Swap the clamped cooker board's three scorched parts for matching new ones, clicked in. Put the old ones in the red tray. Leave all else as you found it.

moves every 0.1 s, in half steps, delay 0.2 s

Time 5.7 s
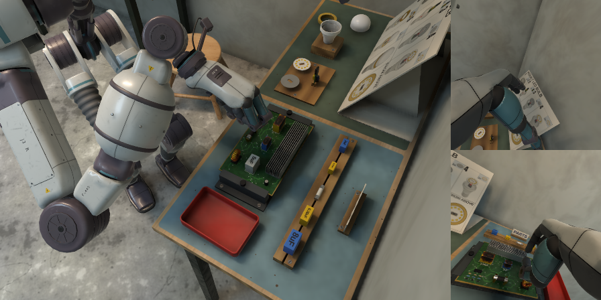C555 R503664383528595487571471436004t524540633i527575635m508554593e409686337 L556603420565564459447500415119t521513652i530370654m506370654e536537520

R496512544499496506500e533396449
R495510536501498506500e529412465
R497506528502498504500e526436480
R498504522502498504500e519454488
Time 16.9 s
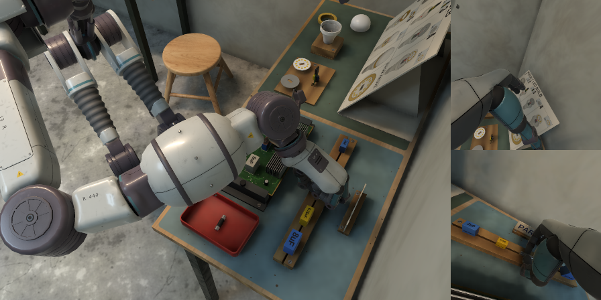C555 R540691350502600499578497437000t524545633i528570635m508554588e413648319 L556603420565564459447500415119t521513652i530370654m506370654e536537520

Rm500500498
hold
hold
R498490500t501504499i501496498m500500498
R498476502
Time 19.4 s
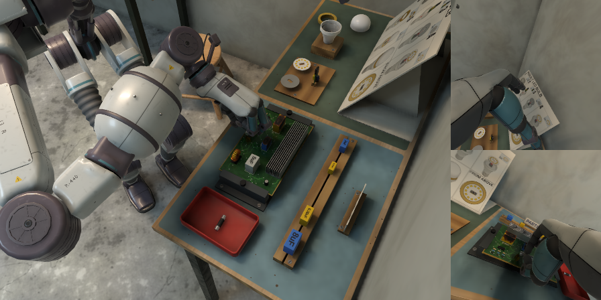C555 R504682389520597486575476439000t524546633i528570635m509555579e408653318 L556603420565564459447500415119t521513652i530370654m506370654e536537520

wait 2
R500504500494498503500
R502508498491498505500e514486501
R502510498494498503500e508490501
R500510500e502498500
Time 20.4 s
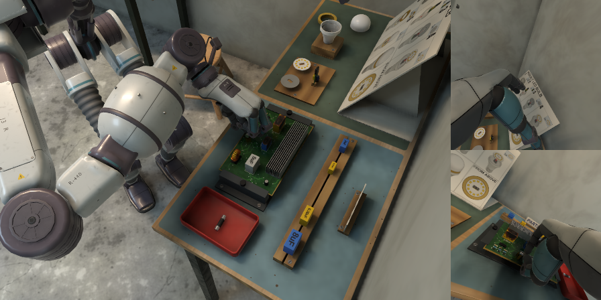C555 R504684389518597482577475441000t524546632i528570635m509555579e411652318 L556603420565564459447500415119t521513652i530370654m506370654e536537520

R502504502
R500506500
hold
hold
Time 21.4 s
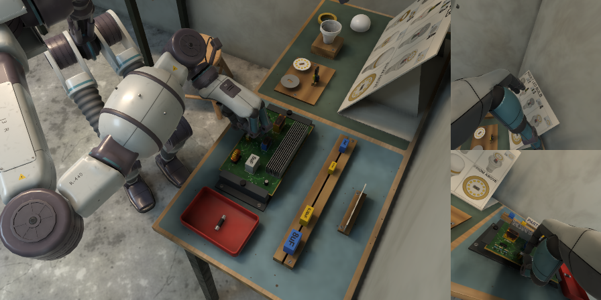C555 R504684389518597482577475441000t524546632i528570635m509555579e410652319 L556603420565564459447500415119t521513652i530370654m506370654e536537520

R500518500i503486492
R500520498m500501499
R500522498
R500524500
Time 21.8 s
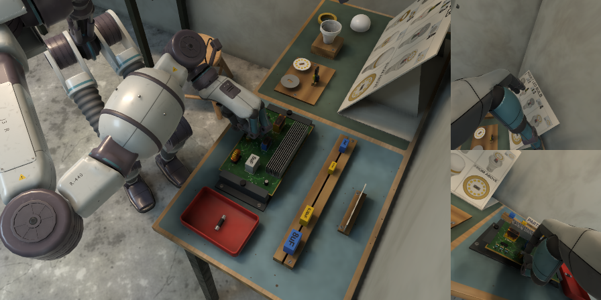C555 R504685389519597482577474441000t524548631i527570635m509555579e410653319 L556603421565564459447500415119t521513652i530370654m506370654e536537520

R500526500t502510496i501488494
hold
hold
R500516498
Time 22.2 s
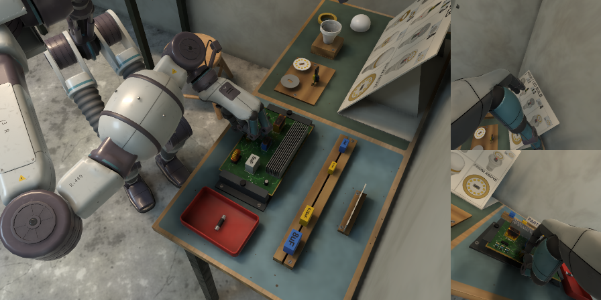C555 R504686389519597483576474441000t524548631i527571634m509556578e409654319 L556603421565564459447500415119t521513652i530370654m506370654e536537520

R500512498e504496502
R500506498e504492500
R500502498
R500502498
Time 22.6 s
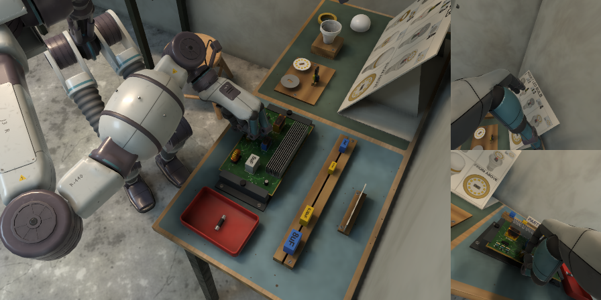C555 R504686389519597483577475441000t523548631i527571635m509556578e410653319 L556603421565564459447500415119t521513652i530370654m506370654e536537520

R500502498
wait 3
R500500498
R500496498
hold
hold
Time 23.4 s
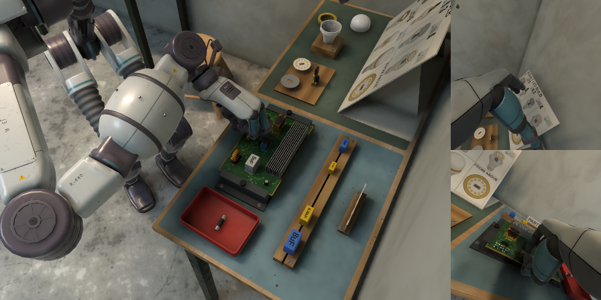C555 R504686389518597483577475441000t524547632i527570636m509556578e410653319 L556603421565564459447500415119t521513652i530370654m506370654e536537520

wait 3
Rt501506497i501493496
Rt500501500i500499500
R500498500t500499500i500501500
hold
Rt500499500i500502500
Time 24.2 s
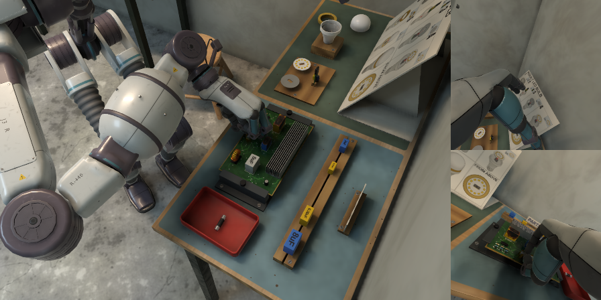C555 R504685389518597482577475441000t524546633i527571636m509556578e410653319 L556603421565564459447500415119t521513652i530370654m506370654e536537520

Rt500498500
Rt500495500i499505500
Rt500496500m500500501
Rm500499506
Rm500499507
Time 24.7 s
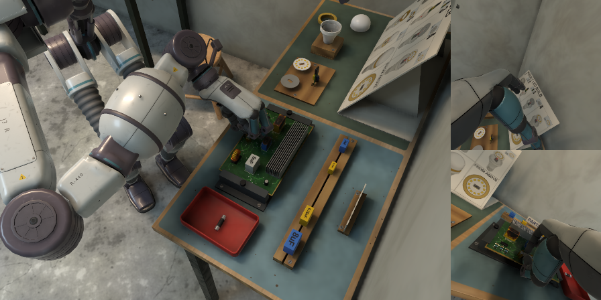C555 R504685389518597482577475441003t524542633i526575636m509556579e410653319 L556603420565564459447500415119t521513652i530370654m506370654e536537520

R500492500m500499506
R500476500m500499504
R500460504m500499504e514478499
R499446508m500500505e520470500
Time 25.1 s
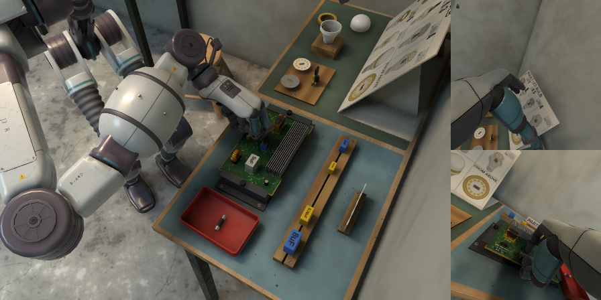C555 R504683389518597482577475441004t524541633i526576636m509555586e411652319 L556603420565564459447500415119t521513652i530370654m506370654e536537520

R497446510t500499501m500500505e522472502
R499456510m500500503e520478502
R499472506i500499499m500500502
Rt501500500
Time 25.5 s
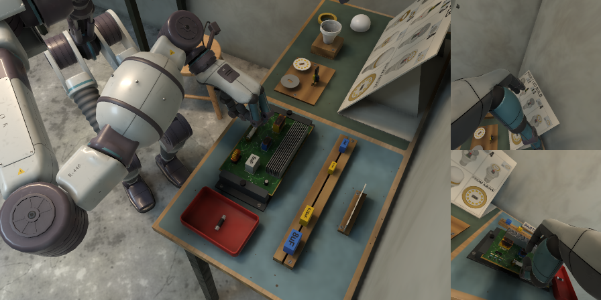C555 R504672391518597482577475441004t523541633i526576636m509554591e415646319 L556603421565564459447500415119t521513652i530370654m506370654e536537520

Rm500500501
hold
R500500500
Rt500499501i499502503
Rt500492509i497512513
Rt500474519i495532519
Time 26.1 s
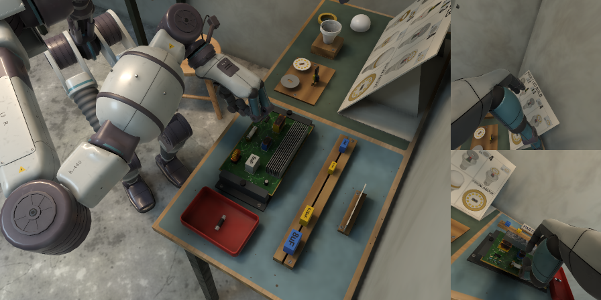C555 R504671391518597482577475441004t524540633i526576636m509554592e415645319 L556603420565564459447500415119t521513652i530370654m506370654e536537520

Rt501459519i496545514
Rt500459511i499539505
Rt498470501
Rt497484497i501509498
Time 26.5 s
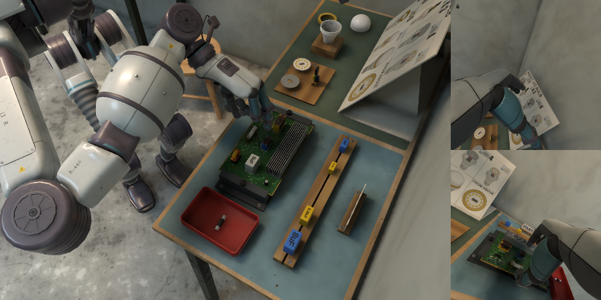C555 R504671391518597482577475441065t525502655i521621655m509554593e415645319 L556603420565564459447500415119t521513652i530370654m506370654e536537520

hold
hold
Ri499500500
hold
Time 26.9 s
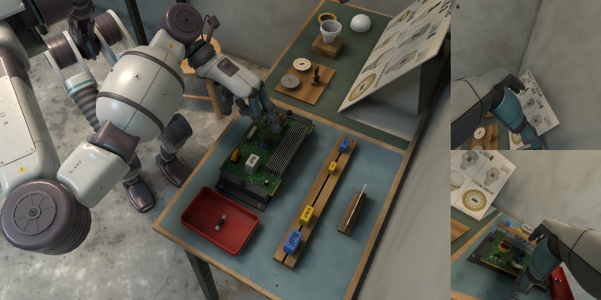C555 R504671391518597482577475441085t522487652i522630653m509554593e415645319 L556603420565564459447500415119t521513652i530370654m506370654e536537520

hold
R504500500498494500500t500507502i500498501
R508500503498488502500t500510502i500496502
R510502503496480502500t500513502i500493502
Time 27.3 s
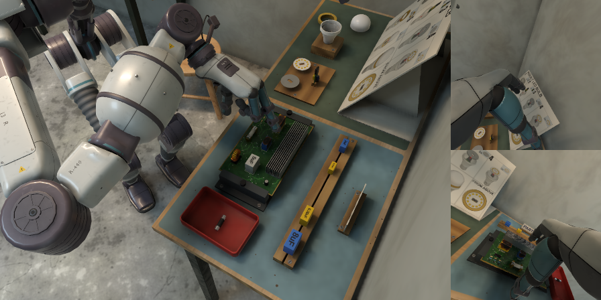C555 R504671391518597482578474443084t522487652i521629653m509554593e415645319 L556603420565564459447500415119t521513652i530370654m506370654e536537520

R512502503494474501500t500512500i500490501
R512502503494470503500t500510499i500490500e473478484
R514502503494468503500t500509499i500491499e473474484
R514500503494466503500t500509500i500492500
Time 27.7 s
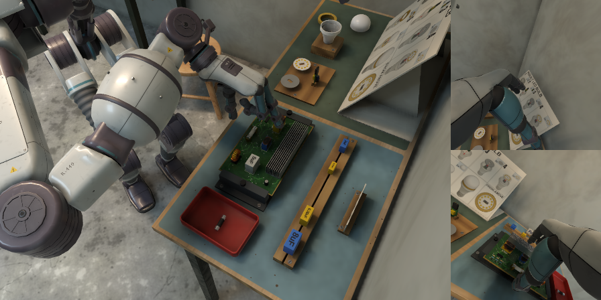C555 R507671392520596481587474459062t522503653i521617655m509554593e412642316 L556603420565564459447500415119t521513652i530370654m506370654e536537520

R512502503494464503500t500510500i500491500
R510502501494464503500t500511500i500489500
R510502503494466503500t500511500i500489500
R510500503494466501500t500510500i500489500e473476487
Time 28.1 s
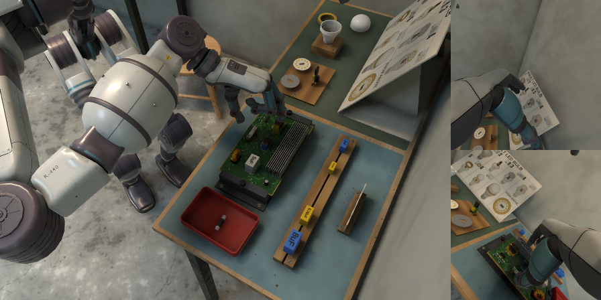C555 R510671392522596480596475484045t522514653i522606655m509554593e406637313 L556603420565564459447500415119t521513652i530370654m506370654e536537520

R510502503494466503500t499509500i500490500
R510500501494466503500t500498500i500499500
R512500503496466504500t500504499i501494499m500500499
R512502503496466504500t500498500i500498500m500500501
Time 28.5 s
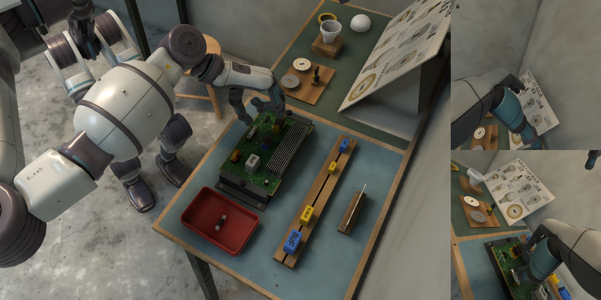C555 R512671393524595480597478511030t521524653i522595655m509554593e401632310 L556603421565564459447500415119t521513652i530370654m506370654e536537520

R510502501494466503500t500503500i500495500e485468493
R510502501494466503500t500502500m500500501e489462493
R510500503494466503500t501512498i501489498m500500497
R510502503494466503500t500501500i500499500m500501500
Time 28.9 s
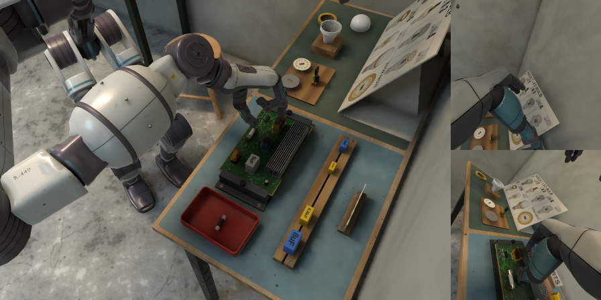C555 R515672394527595481591481536028t521525653i522591655m509554593e399625309 L556603420565564459447500415119t521513652i530370654m506370654e536537520

R512500501494466503500t500504500i501495500m500500499
R514502503494466503500t499496501i499504501m500500502
R514500503494466503500
R512502503494468503500e512456503
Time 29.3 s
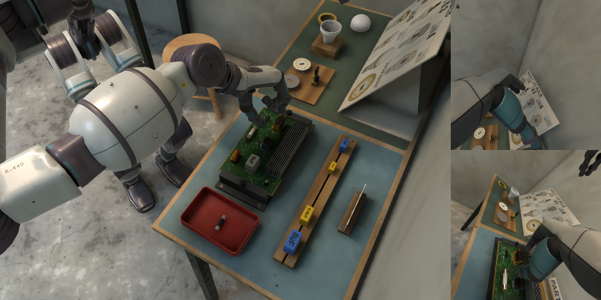C555 R517672395529594483579486560021t522529653i523587654m509554592e399618309 L556603420565564459447500415119t521513652i530370654m506370654e536537520

R512500501494470503500e516460505
R512500501494474503500e519474508
R512502503496478504500e518484506
R510500503498484502500e514490505
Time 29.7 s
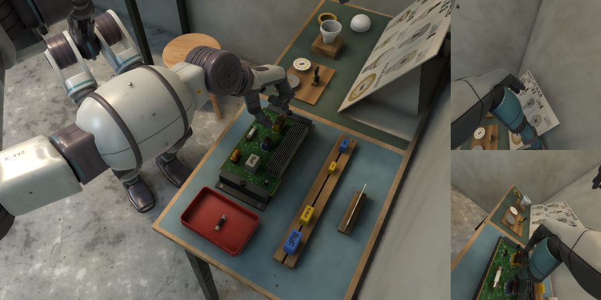C555 R520672395530594485564492577024t521527653i522589655m509554593e402611310 L556603421565564459447500415119t521513652i530370654m506370654e536537520

R506500501498488502500
R504500500
hold
hold
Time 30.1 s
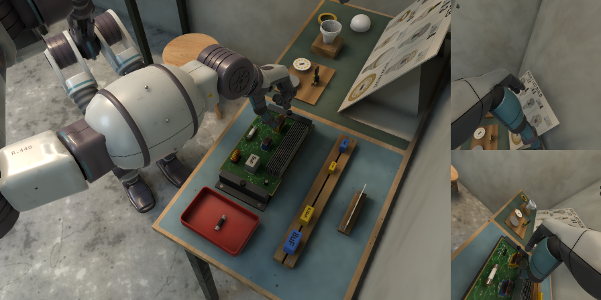C555 R521672396530594486556494582024t521527653i522589655m509554593e405609311 L556603420565564459447500415119t521513652i530370654m506370654e536537520

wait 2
R498510502
R498522502
R498526502
R500524502
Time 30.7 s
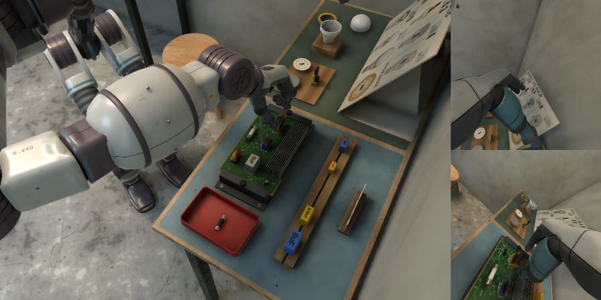C555 R521674396530594486557494582024t521527653i522589655m509554593e405611311 L556603421565564459447500415119t521513652i530370654m506370654e536537520

R500520500
R500516500t500502500i500498500
R500510500t500505500i500495500
hold
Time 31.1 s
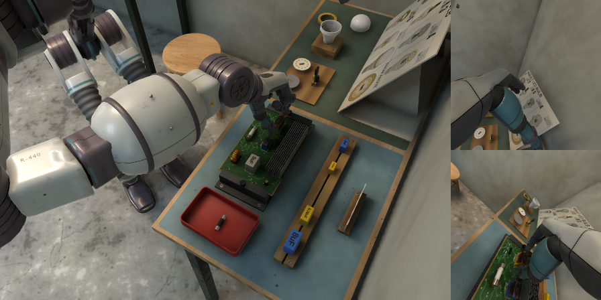C555 R521679396530594486557494582024t521527653i522589655m509554593e405614311 L556603420565564459447500415119t521513652i530370654m506370654e536537520

Rt500504500i501495500
Rt500499500i501495500
Rt500502499i500497499m500500499
Rt501508498i501492498m500500497
Rt501514497i501488497m500499496
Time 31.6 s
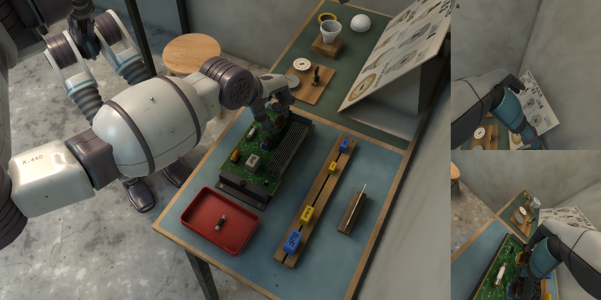C555 R521680396530594486557494582018t521531653i523584655m509554593e405614311 L556603421565564459447500415119t521513652i530370654m506370654e536537520

Ri502487497m500500496
Rm500500496
Ri502487497m500500496
Rt501515497i502484496m500500496
R500494500t502521495i503479494m500500496
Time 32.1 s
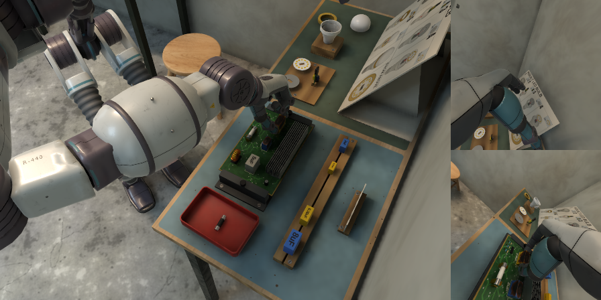C555 R521680396530594486557494582016t521532653i523584654m509554588e405614311 L556603420565564459447500415119t521513652i530370654m506370654e536537520

R500488500i503478494m500500496
R500482500t502522494i504477493m500500496e500482500
R500476500m500500496
R498468502t501523493m500501497
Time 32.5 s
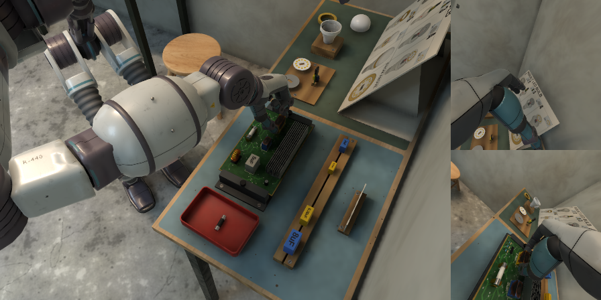C555 R521679396530594486557494582016t522533653i523583655m509554583e405613311 L557603420565564459447500415119t521513652i530370654m506370654e536537520

R496462500
R495462493
R493458483
R485470463e465482491
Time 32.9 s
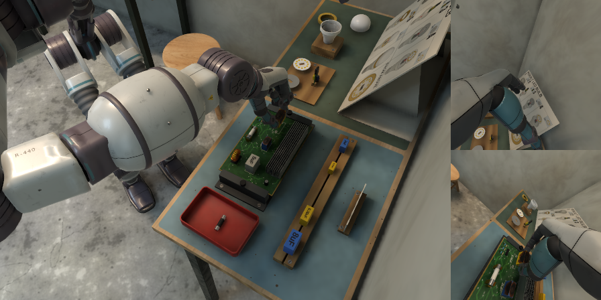C555 R521672396531594486557494582016t521533653i523583655m509555579e404609310 L556603421565564459447500415119t521513652i530370654m506370654e536537520

R477488442498500498500e445494485
R469496425498500496500e427506481
R462502412498502496500e417510482
R461500404496502496500e411512484
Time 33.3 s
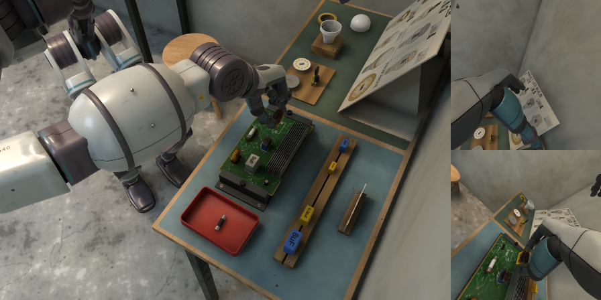C555 R517667386532594485556494582016t521533653i523583655m509555579e393607307 L556603421565564459447500415119t521513652i530370654m506370654e536537520

R461500404496502496500e413512488
R460502406496502496500e418516493
R460500406496502496500e422514497
R458502406496502496500e422514499
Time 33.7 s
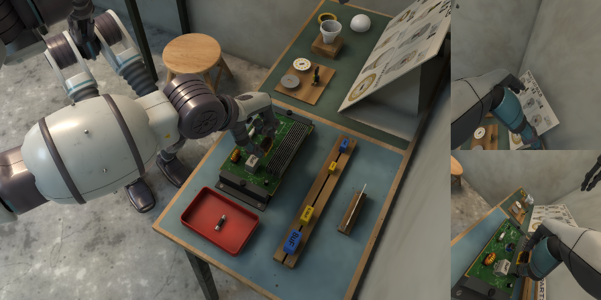C555 R509667366535592483557493582016t521533653i523583655m509555579e373610304 L556603420565564459446500416119t521513652i530370654m506370654e536537520

R458502406494502495500e426514501
R460514410496504498500e433520504
R465520417496504498500e443522505
R474532433496502498500e457524504
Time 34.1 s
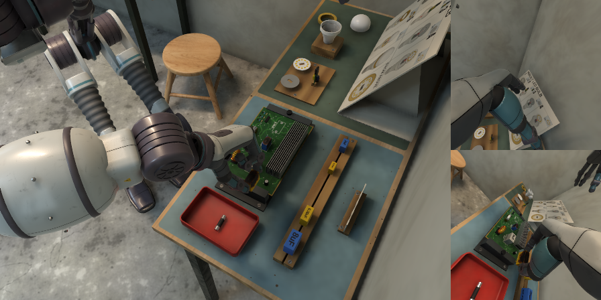C555 R500668345538590479558494581016t521533653i523583655m509555579e357614304 L556603420565564459447500416119t521513652i530370654m506370654e536537520

R480542450498500498500t503523493m500501499e470524503
R487536465498500498500
R490528479
R495514489
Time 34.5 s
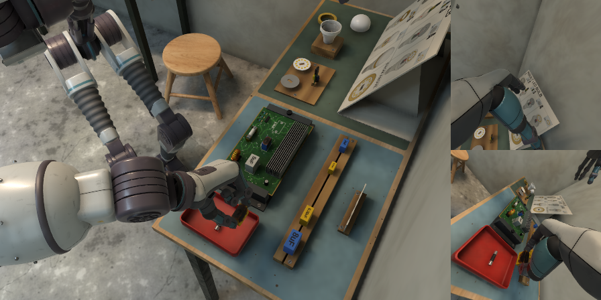C555 R495675331540589478559493581016t522533653i523583655m509556579e349619305 L556603420565564459447500415119t521513652i530370654m506370654e536538520

hold
hold
hold
hold
